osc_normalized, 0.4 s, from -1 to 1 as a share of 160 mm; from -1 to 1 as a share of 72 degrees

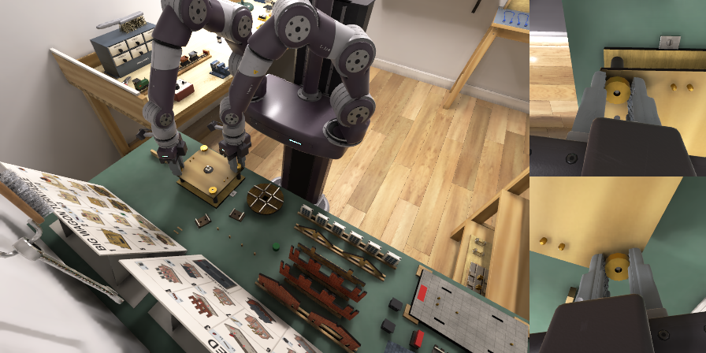R 417 -226 838, 1 0 -100, 85 53 1, 23. L 290 -70 839, 0 0 -100, 99 -16 0, 24. Base. Camera 731 349 1508, -52 -36 -77, -58 82 1

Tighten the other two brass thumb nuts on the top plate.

[0.000, 0.000, 0.000, 0.003, 0.000, -0.625, 0.74, -0.001, 0.001, -0.001, 0.000, 0.004, -0.629, 0.74, 0.000, 0.000, 0.000]
